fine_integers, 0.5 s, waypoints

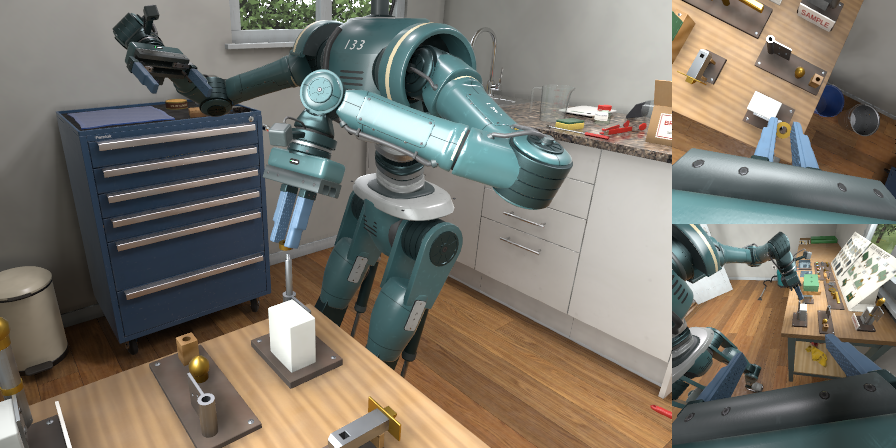R 446 -51 346, -27 84 -47, 91 38 16, 110. L 397 365 184, 39 17 -91, 37 -93 -1, 20. Base. Camera 631 986 479, -42 -82 -38, -89 45 0
44641,-5087,34619,-11194,-18725,-8694,11000,39689,36467,18377,-29272,-5642,-6424,1954,0,0,0

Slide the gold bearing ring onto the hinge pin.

44642,-5093,34615,-11195,-18724,-8694,11000,39653,36794,16216,-29297,-5668,-6533,1021,2,0,0
